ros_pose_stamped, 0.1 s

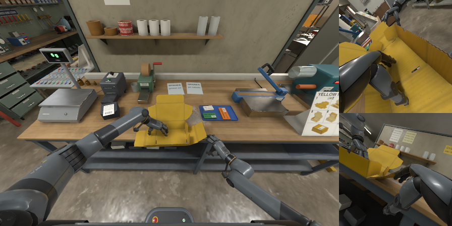R 481 -233 877, 54 49 -69, 69 22 69, 80, tips 17 -3 124, 28 93 125, 6 94 125, -17 94 121. L 571 82 877, 2 -2 -100, -1 100 -2, 96, tips 17 9 122, 29 -106 123, 6 -107 124, -18 -107 121. Base. Head 0 46. Camera 126 0 1535, 70 0 -71, 0 -100 0
right_pose: {position: {x: 0.4810, y: -0.2335, z: 0.8771}, orientation: {x: 0.496, y: 0.774, z: 0.381, w: 0.102}}
right_gripper: {position: 0.0798}
right_thumb: {thumb_x: 0.0169, thumb_y: -0.0028, thumb_z: 0.1238}
right_index: {index_x: 0.0278, index_y: 0.0926, index_z: 0.1249}
right_middle: {middle_x: 0.0056, middle_y: 0.0945, middle_z: 0.1249}
right_ring: {ring_x: -0.0168, ring_y: 0.0942, ring_z: 0.1208}
left_pose: {position: {x: 0.5705, y: 0.0821, z: 0.8767}, orientation: {x: -0.005, y: 1.000, z: -0.011, w: 0.012}}
left_gripper: {position: 0.0960}
left_thumb: {thumb_x: 0.0173, thumb_y: 0.0094, thumb_z: 0.1221}
left_index: {index_x: 0.0291, index_y: -0.1062, index_z: 0.1234}
left_middle: {middle_x: 0.0056, middle_y: -0.1070, middle_z: 0.1244}
left_ring: {ring_x: -0.0180, ring_y: -0.1069, ring_z: 0.1213}
base: {forward: 0.0000, left: 0.0000, turn_left: 0.000}
head: {pan: 0.001, tilt: 0.800}

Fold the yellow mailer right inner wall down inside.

right_pose: {position: {x: 0.4874, y: -0.2250, z: 0.8940}, orientation: {x: 0.478, y: 0.785, z: 0.394, w: 0.031}}
right_gripper: {position: 0.0653}
right_thumb: {thumb_x: 0.0169, thumb_y: 0.0102, thumb_z: 0.1258}
right_index: {index_x: 0.0278, index_y: 0.0856, index_z: 0.1259}
right_middle: {middle_x: 0.0056, middle_y: 0.0895, middle_z: 0.1249}
right_ring: {ring_x: -0.0171, ring_y: 0.0940, ring_z: 0.1208}
left_pose: {position: {x: 0.5680, y: 0.0846, z: 0.8615}, orientation: {x: -0.004, y: 1.000, z: 0.007, w: 0.002}}
left_thumb: {thumb_x: 0.0174, thumb_y: 0.0082, thumb_z: 0.1224}
left_index: {index_x: 0.0288, index_y: -0.1063, index_z: 0.1234}
left_middle: {middle_x: 0.0056, middle_y: -0.1056, middle_z: 0.1262}
left_ring: {ring_x: -0.0177, ring_y: -0.1070, ring_z: 0.1213}
